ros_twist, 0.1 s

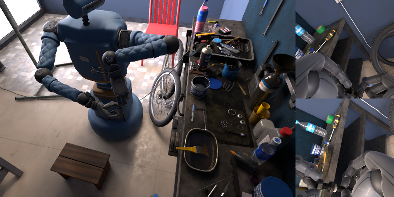R 504 311 86, -42 90 4, 81 40 -44, 0, tips 17 36 107, 24 52 109, 6 45 63, -14 43 56. L 505 304 150, 0 0 -100, -78 -63 0, 8, tips 17 -35 123, 25 -61 125, 6 -57 123, -14 -43 57. Camera 1057 563 876, -63 -13 -76, -20 98 0

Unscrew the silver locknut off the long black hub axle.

right_twist: {linear: {x: 0.000, y: 0.000, z: 0.000}, angular: {x: 0.00, y: 0.00, z: 0.00}}
right_gripper: {position: 0.000}
right_thumb: {thumb_x: 0.000, thumb_y: 0.000, thumb_z: 0.000}
right_index: {index_x: 0.000, index_y: 0.000, index_z: 0.000}
right_middle: {middle_x: 0.000, middle_y: 0.000, middle_z: 0.000}
right_ring: {ring_x: 0.000, ring_y: 0.000, ring_z: 0.000}
left_twist: {linear: {x: 0.000, y: 0.000, z: 0.000}, angular: {x: 0.00, y: 0.00, z: 0.00}}
left_gripper: {position: 0.000}
left_thumb: {thumb_x: 0.000, thumb_y: 0.000, thumb_z: 0.000}
left_index: {index_x: 0.000, index_y: 0.000, index_z: 0.000}
left_middle: {middle_x: 0.000, middle_y: 0.000, middle_z: 0.000}
left_ring: {ring_x: 0.000, ring_y: 0.000, ring_z: 0.000}
